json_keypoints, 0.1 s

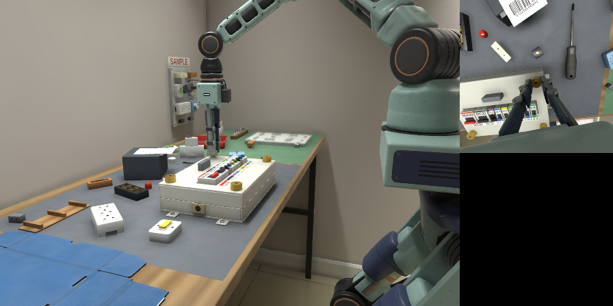R 541 -86 879, 0 0 -100, 12 -99 0, 23. Base. Camera 140 797 1093, 36 -90 -23, -93 -36 -2
{"arm": {"points": [540.5, -86.9, 999.2, 538.3, -65.0, 879.3, 543.5, -107.8, 879.1]}, "base": [0.0, 0.0, 0.000]}

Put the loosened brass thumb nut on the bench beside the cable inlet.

{"arm": {"points": [540.0, -86.1, 1002.2, 538.6, -69.5, 882.3, 542.4, -101.5, 882.2]}}
